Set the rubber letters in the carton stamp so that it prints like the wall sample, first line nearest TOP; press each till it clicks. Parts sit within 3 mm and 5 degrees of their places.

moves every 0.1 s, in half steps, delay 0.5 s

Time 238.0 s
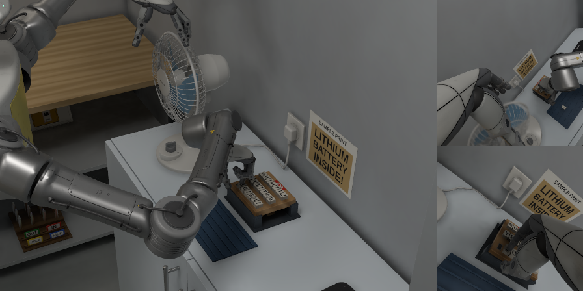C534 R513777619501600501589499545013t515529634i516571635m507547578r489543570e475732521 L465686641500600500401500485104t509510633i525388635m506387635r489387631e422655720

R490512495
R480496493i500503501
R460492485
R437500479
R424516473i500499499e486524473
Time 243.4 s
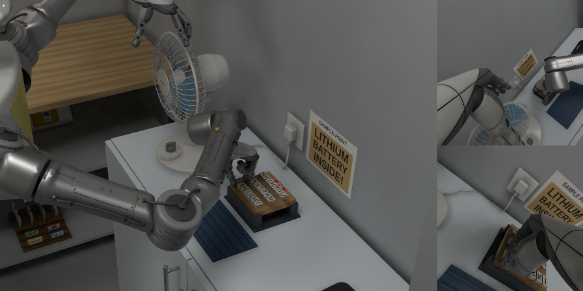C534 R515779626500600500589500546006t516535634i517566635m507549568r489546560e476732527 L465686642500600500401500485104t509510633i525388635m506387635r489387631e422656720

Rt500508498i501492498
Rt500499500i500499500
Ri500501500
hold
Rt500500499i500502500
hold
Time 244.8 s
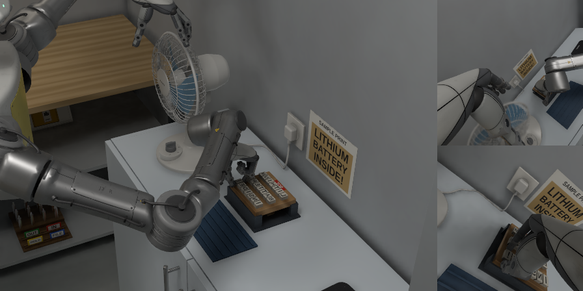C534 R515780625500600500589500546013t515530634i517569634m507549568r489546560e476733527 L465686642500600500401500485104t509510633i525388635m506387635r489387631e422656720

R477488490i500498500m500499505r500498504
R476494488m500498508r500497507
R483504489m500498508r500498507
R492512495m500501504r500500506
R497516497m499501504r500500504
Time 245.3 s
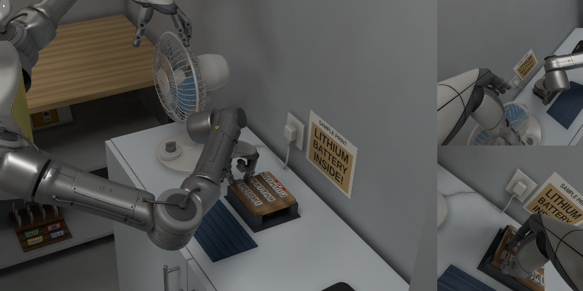C534 R514777625500600500589500545016t515530634i516574635m507549568r489546560e476731526 L465686642500600500401500485104t509510633i525388635m506387635r489387631e422656720

R497520497
R497522497
R497522497
Rm500500501
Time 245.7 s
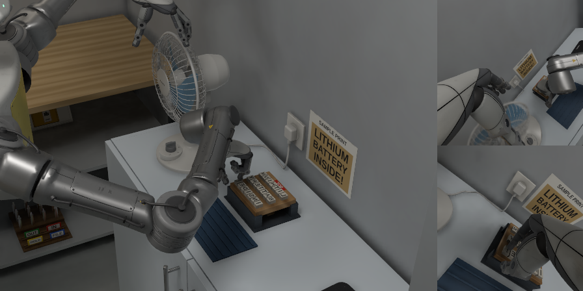C534 R511776623500600500589500545014t515530634i516573635m507546575r489543567e476731524 L465686641500600500401500485104t509510633i525388635m506387635r489387631e422656720

R497520497i501499501
hold
R496506495t499495500i500505502
R496482489t499491500i501510501e504490499
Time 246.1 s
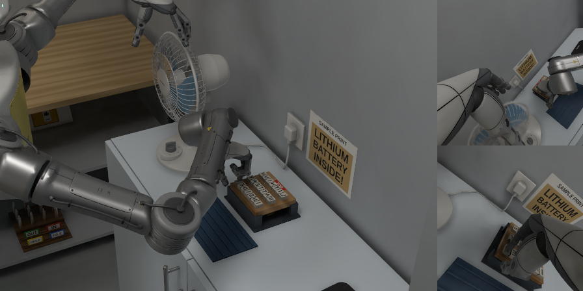C534 R511777623502600501589498545014t515530634i516573635m506547579r489543571e476732524 L465686641500600500401500485104t509510633i525388635m506387635r489387631e422656720

R500452472t498489500i500515501m500500501e506478483
R504424449t498489500i500513500e507464461
R506424425t498492500i499507499e501460440
R508436409e493464426
R511450404e486470418
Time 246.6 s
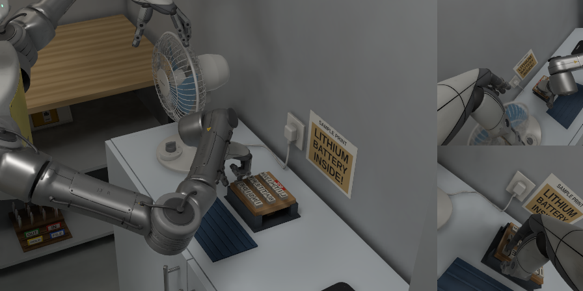C534 R511777623502600501589498545015t515528634i517573635m507547579r489543571e476732523 L465686641500600500401500485104t509510633i525388635m506387635r489387631e422656720

R510464407e481478422
R508474420e480484435
R507482440r500500501e482490453
R503488463
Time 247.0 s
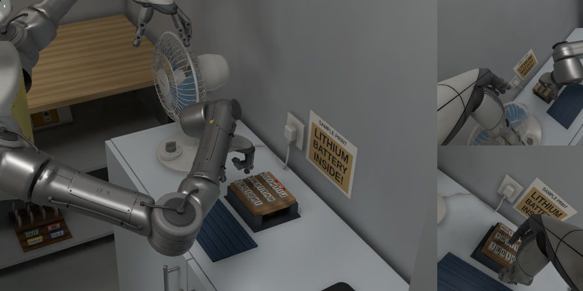C534 R512765613500600501589499545037t513515634i517589636m507547580r489543571e477726515 L465686642500600500401500485104t509510633i525388635m506387635r489387631e422656720

hold
R499498496
hold
hold
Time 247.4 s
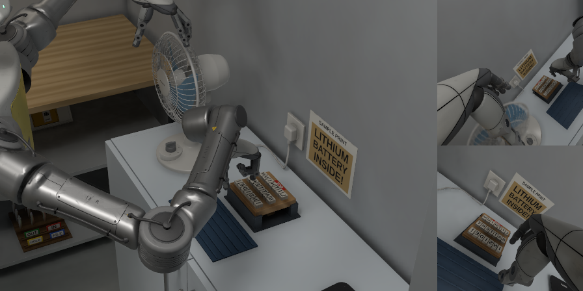C534 R514757594500600501589499545038t512513634i516589635m507547580r489543571e473721498 L465686641500600500401500485104t509510633i525388635m506387635r489387631e422656720

hold
hold
hold
hold
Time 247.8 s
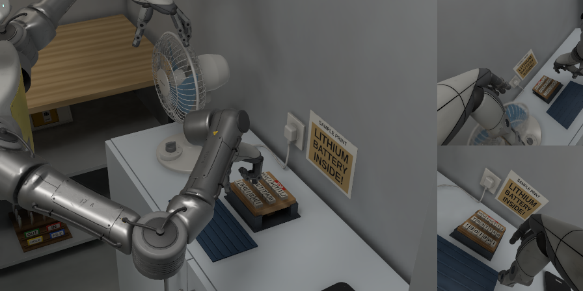C534 R515755589500600500589500546039t512513634i516589635m507547580r489543572e471719494 L465686641500600500401500485104t509510633i525388635m506387635r489387631e422655720

hold
hold
hold
hold
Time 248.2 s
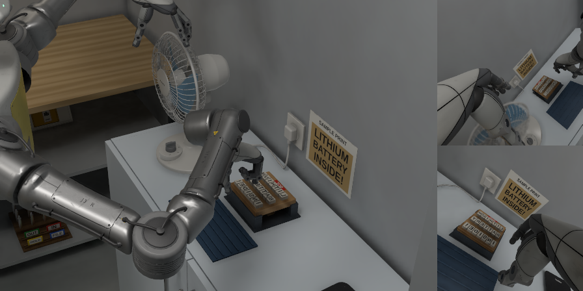C534 R515755589500600500589500545039t512513634i516589635m507547580r489543572e471719494 L465686641500600500401500485104t509510633i525388635m506387635r489387631e422655720

hold
hold
hold
hold
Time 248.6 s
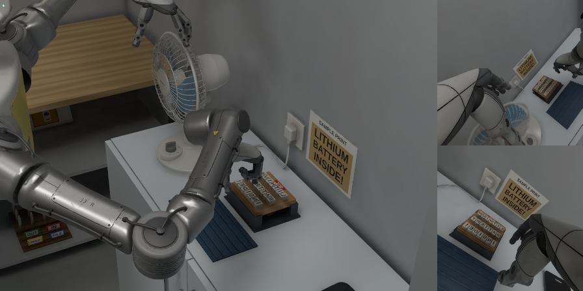C534 R515755589500600500589500545039t512513634i516589635m507547580r489543572e471719494 L465686641500600500401500485104t509510633i525388635m506387635r489387631e422655720

done
